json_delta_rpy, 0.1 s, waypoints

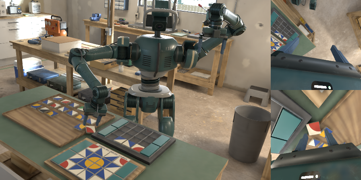R 448 -364 59, -22 -24 -95, 31 -94 17, 57. L 349 242 458, 1 0 -100, 0 100 0, 110. Base. Camera 1681 -238 750, -93 7 -37, 5 100 7

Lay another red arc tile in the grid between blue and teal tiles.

{"right": {"position": {"x": -4.6, "y": 0.8, "z": -25.6}, "rotation": {"roll": -3.0, "pitch": 1.0, "yaw": -0.1}}, "left": {"position": {"x": 0.9, "y": -0.1, "z": 0.1}, "rotation": {"roll": -0.1, "pitch": 0.7, "yaw": 0.0}}, "base": {"forward": 0.3, "left": 0.1, "turn_left": 0.0}}
